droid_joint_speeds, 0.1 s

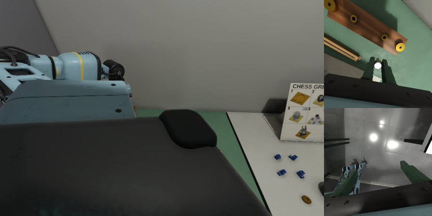R joints 17 116 10 99 118 -98 13, 350 -508 433, 0 0 -100, 0 -100 0, 110. L joints 93 133 -99 109 -88 71 -116, 80 662 158, 0 -1 -100, 100 -3 0, 18. Torso joints 489. Base. Head 70 40. Camera 80 80 622, 26 72 -64, 94 -34 0

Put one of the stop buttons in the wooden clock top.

[-0.08, 0.00, 0.00, -0.01, -0.01, 0.04, -0.01, 0.00, 0.05, 0.07, -0.05, -0.67, 0.17, 0.08, -0.76, 1.00, 0.010, 0.000, 0.000, 0.00, 0.00, 0.00]
